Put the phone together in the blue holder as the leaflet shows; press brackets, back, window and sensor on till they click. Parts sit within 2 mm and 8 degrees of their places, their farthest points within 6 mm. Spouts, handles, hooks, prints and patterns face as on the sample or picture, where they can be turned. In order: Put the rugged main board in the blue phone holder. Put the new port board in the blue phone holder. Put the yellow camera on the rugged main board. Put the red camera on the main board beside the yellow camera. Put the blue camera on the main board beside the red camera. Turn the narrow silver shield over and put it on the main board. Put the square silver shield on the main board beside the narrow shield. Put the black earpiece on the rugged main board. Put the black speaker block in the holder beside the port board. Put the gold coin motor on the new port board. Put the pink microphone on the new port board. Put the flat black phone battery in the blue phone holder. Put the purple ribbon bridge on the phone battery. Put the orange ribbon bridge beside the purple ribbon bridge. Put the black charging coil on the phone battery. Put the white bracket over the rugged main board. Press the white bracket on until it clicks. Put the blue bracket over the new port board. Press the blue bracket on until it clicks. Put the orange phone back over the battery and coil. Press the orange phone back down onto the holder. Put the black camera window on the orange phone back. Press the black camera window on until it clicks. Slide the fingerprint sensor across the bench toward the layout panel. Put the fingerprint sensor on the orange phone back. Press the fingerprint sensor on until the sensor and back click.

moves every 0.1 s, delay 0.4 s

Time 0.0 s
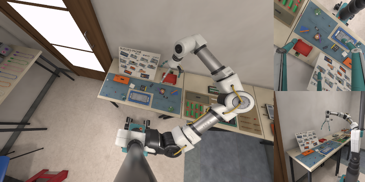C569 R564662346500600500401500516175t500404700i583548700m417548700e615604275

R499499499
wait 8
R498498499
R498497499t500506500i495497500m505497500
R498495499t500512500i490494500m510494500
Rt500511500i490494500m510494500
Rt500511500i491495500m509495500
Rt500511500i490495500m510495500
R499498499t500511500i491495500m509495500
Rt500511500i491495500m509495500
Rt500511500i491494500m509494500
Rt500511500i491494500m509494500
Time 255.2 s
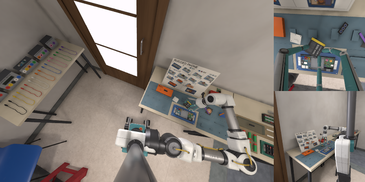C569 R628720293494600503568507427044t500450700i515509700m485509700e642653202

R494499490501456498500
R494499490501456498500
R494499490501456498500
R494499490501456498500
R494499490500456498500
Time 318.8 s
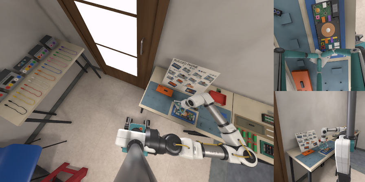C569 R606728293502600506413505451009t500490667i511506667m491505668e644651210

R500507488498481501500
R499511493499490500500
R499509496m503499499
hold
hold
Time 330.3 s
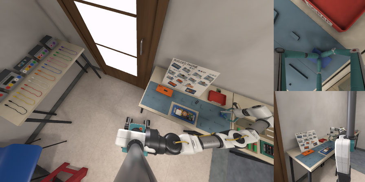C569 R714739275488599503596513475009t500491666i510506668m490505667e644657229

R496497499
R497496499
R497492499
R498488498
R497484498500501500500
R495480498500503499500
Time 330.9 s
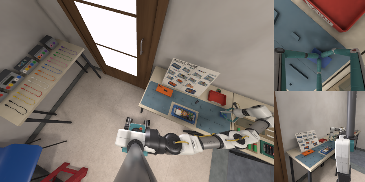C569 R714739275488599503596513475009t500491666i510505668m490505667e644656228

R486475498499511499500
R474471498498520499500
R457476497496530499500
R443485496496536499500
R432492495496540499500e492496442
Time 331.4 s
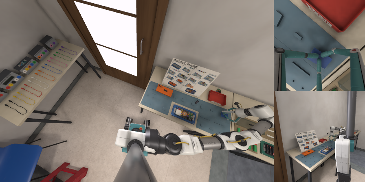C569 R714734275488599503596512473009t500491666i511505668m490505667e644655227

R426496495496542499500e490499447
R423497495496543499500i496499498e489502454
R423499496497544499500e488500459
R423499495497544499500
R423499495497544499500m503499499
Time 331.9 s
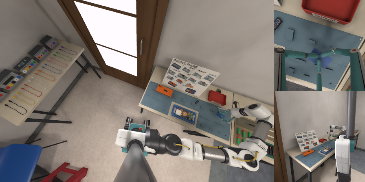C569 R695727274492600502576508435009t500491666i511505668m490505667e642650206

R424498496498544499500
R424498496498544499500e492498481
R426498495498543499500e493500484
R428498495498541499500e495501488
R439500496499536499500
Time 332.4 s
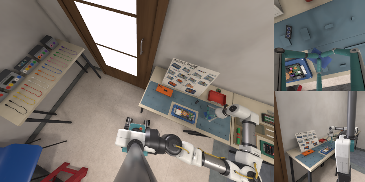C569 R666728273496600501526502403009t500491666i510505668m490505667e638650189

R452502497499529499500
R469507497499519500500
R482511498
R492509499500504500500
hold
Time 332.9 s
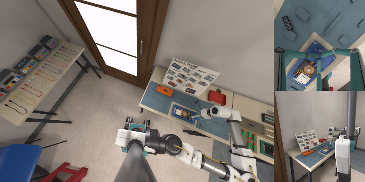C569 R639728272500600501471501404009t500491666i510505668m490505667e635649182

hold
R499500499
hold
hold
hold
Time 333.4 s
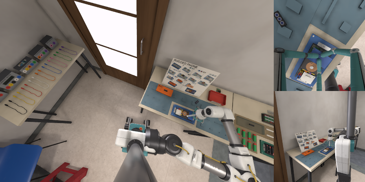C569 R633731271500600500459500409009t500491666i510505668m490505667e635649183

hold
hold
hold
R500499500
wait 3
R500499500501499498500
R500500500503498497500
R501501501505497495500
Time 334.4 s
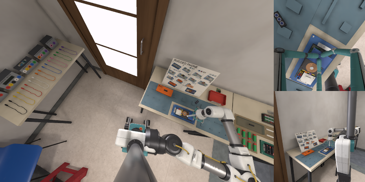C569 R634731271500600500459500409009t500491666i510505668m490505667e635649183

R500502501506497494500
R500504501505497495500
R500506500
R500506500
R499505500
R499503500
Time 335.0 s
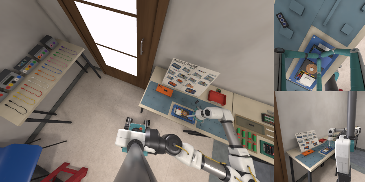C569 R635732272505600504462506408009t500491666i510505668m490505667e634649181

hold
hold
hold
R499499499t500499501i498500499m503500500
Rt500497501i500501500m501501501
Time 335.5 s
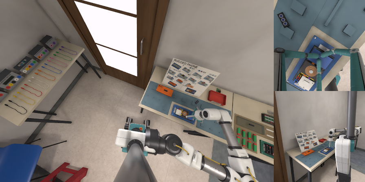C569 R635734273507600507463509407008t500491666i510505667m489505667e634648180

Rt500496501i501502500m499502501
R500497499
R500495499i501501500m499503501
R499493500m499503501
R499492500
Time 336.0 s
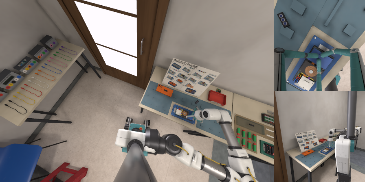C569 R635734273507600507463509407010t500489667i510505667m490505667e634648179

hold
Rm500499500
hold
R498498499
hold
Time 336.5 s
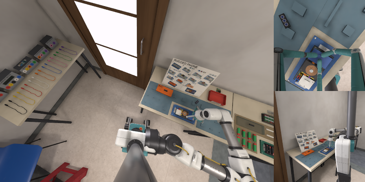C569 R635733273507600507463509407014t500487667i511507667m488508668e634648179

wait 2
R499499499499500501500t500502500i498498500m503498500e501503501
R498499499498500502500t500505500i496497500m505497500e502504504
R497498498496500504500i496497500
R497498497495500505500t500505500i496498500m505497500
R497498497495500505500t500505500i496498500m505497500
R497499497t500505500i496498500
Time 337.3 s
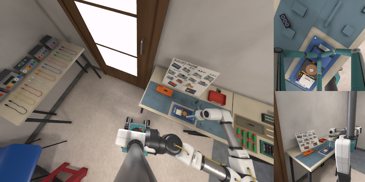C569 R635732273507600507463509407012t500488667i511506667m489506668e634648179

R498503498498500502500t500502499i497498499m503498498
R498507499t500503498i496498498m505497497
R499511499i496498497
R499512499
R499514499t500504498i495497497m506496497
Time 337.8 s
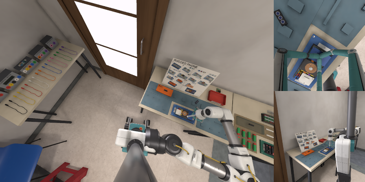C569 R634733272501600501463501407000t500495668i506503668m495503669e635649182

R499516498t500507497i491495495m509494495
R499516498t500508497i490494495m511493495
hold
Rm510493496
hold
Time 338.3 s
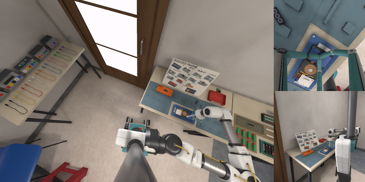C569 R634735272500600501463501407000t500496665i505503666m496503667e636649184

hold
R500507498t500504500i492495498m508494498
R500499498t500497501i499499500m501498500
R500489498t500489503i507504502m492503502
R498480501500499500500t500486504i510506503m489506503e499502498
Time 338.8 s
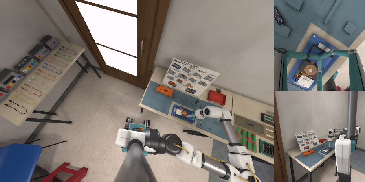C569 R635735273500600501463501407000t500497664i505504664m496504665e637649184

R488476512500491500500m490506502e504504510
R476478526500482500500t500496501m496503501
R464486541499473501500
R456491552499467501500
R452495557499465501500
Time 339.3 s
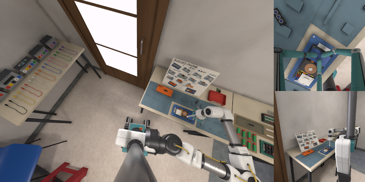C569 R634732272500600500464500407018t500484667i513508667m487508667e636649183

R451496559499463502500
R450496560500463502500
R450496560500463502500e506504578
R450497559501463502500
R450496559501463502500
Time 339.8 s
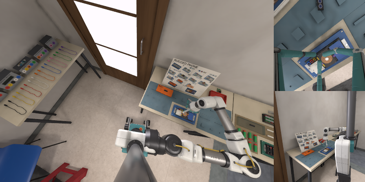C569 R619726289499600499502499400022t500482668i515509668m485509668e642650200

R450497559501463502500
R450497559501464503500
R451497558501464503500
R453497555501466503500e476502567
R459499547501470502500
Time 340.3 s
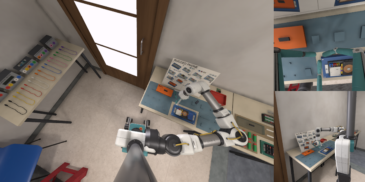C569 R600726313497600497552499414022t500482668i515509668m485509668e644653234

R467501537501477502500
R479507522501485501500
R489510511
R495509503
hold
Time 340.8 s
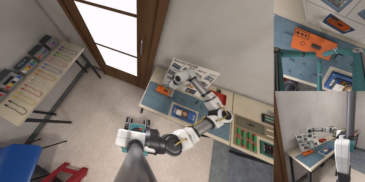C569 R582726335495600495585502447022t500482668i515509668m485509668e637654263

hold
hold
hold
hold
hold
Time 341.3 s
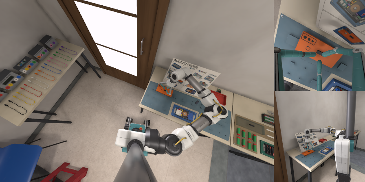C569 R578729340494600495590503456022t500482668i515509668m485509668e633656270

R499503499
R499507499501500499500
R499511498502500499500
R499513498502499499500
R498513498
R498512498502499500500
R498508499
hold
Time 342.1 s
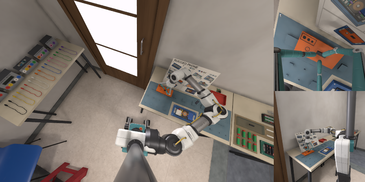C569 R579731339495600496590503456022t500482668i515509668m485509668e633656269

hold
hold
R499499499
hold
hold
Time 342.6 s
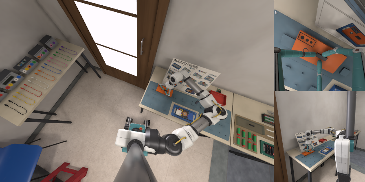C569 R578736339495600498590504457022t500482668i515509668m485509668e634658268

Rt500505500i496497500m504497500
hold
Rt500505500i496497500m504497500
Rt500501500i499500500m501500500
Rt500503498i496498498m504498498
Rt500505497i493497496m507497496
Rt500505497i492496495m508496495
Rm507496495
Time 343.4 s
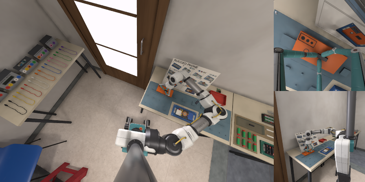C569 R578736339495600499590504457014t500488667i512506668m488507668e634658268

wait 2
R499498499
R499496499
R499493499
R499489499
R500485499m508499497
R502480497500500499500
R507475488i492498497
R514472476
R524478460500500499500i493498496m507498496
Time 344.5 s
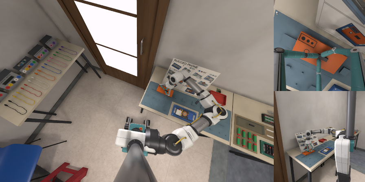C569 R578734339495600499590504457011t500490666i512505667m488505667e634658268

R532486447
R538494438500499499500
R540498435500499499500
R541498433500499499500
R540498433500499498500
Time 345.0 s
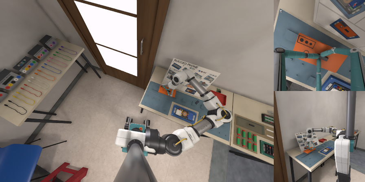C569 R583726333496600499590503457010t500492665i512504667m488505667e637654262

R540498433
R540499434500499498500
R539499435e493494413
R538499438500499499500e486495417
R532500446e484498428
